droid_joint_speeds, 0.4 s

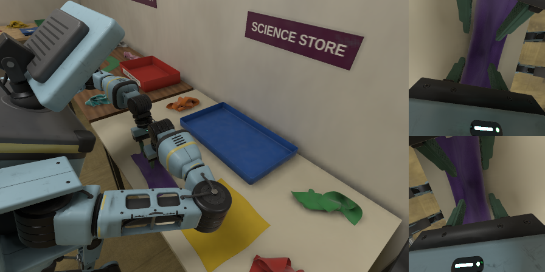R joints 105 32 -82 118 77 -78 2, 432 -39 63, 5 31 -95, 99 -14 1, 52. L joints 118 30 -96 111 91 -67 -19, 440 32 63, -5 -31 -95, -99 15 0, 52. Torso joints 361. Base. Camera 125 -643 714, 53 58 -62, 75 -66 2

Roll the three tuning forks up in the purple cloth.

[-0.06, 0.00, -0.04, 0.00, -0.08, 0.04, 0.00, 0.56, -0.06, -0.01, -0.03, -0.02, -0.07, 0.04, -0.01, 0.56, 0.000, 0.000, 0.000, 0.000]
